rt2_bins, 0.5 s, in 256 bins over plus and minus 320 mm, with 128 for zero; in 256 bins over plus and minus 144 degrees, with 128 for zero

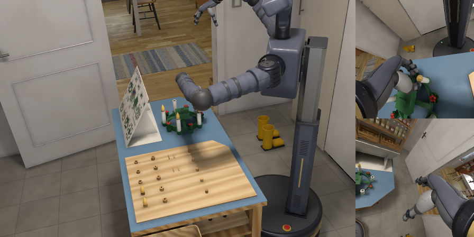R 481 -166 480, 0 0 -100, 100 0 0, 96, tips 15 -12 123, 21 106 124, 4 106 125, -13 107 122, -28 104 102. L 436 140 121, 3 9 -100, 44 89 9, 26, tips 15 -26 124, 24 -68 125, 6 -67 125, -10 -40 66, -22 -39 59. Base. Camera -154 1746 1161, 35 -77 -54, -93 -36 -8

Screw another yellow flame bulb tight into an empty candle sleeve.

0 128 128 128 128 128 128 0 128 128 128 128 128 128 128 128 128 128 128 128 128 128 128 128 128 129 134 126 173 186 128 128 128 128 128 128 128 128 128 128 128 128 128 128 128 128 128 128
